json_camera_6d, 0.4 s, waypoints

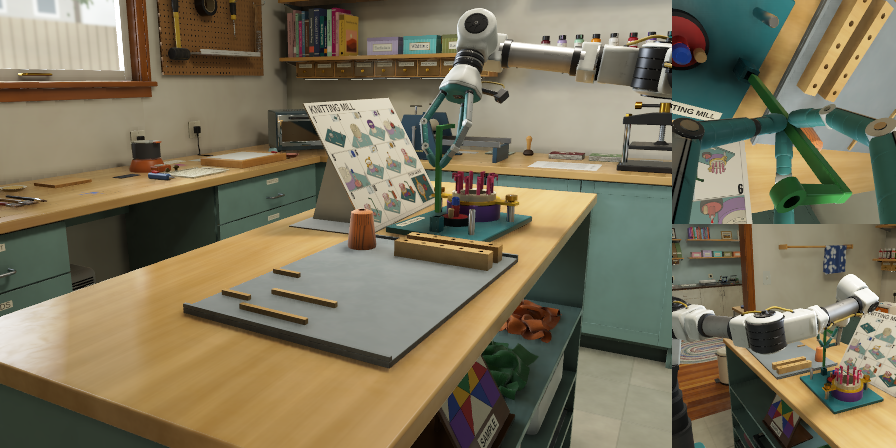R 204 -120 1203, -30 93 -20, -51 -33 -79, 3, tips 0 -4 198, 9 6 199, -8 4 199. Camera 311, -1 -97 -23
{"arm": {"position": [0.204, -0.120, 1.203], "rotation": [0.805, 0.134, -0.578, -0.513, -0.333, -0.792], "gripper": 0.003, "thumb": [0.000, -0.004, 0.198], "index": [0.009, 0.006, 0.199], "middle": [-0.008, 0.004, 0.199]}}

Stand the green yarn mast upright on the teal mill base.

{"arm": {"position": [0.204, -0.111, 1.207], "rotation": [0.817, 0.138, -0.560, -0.483, -0.365, -0.796], "gripper": 0.015, "thumb": [0.000, 0.002, 0.196], "index": [-0.020, -0.002, 0.186], "middle": [0.021, -0.002, 0.186]}}
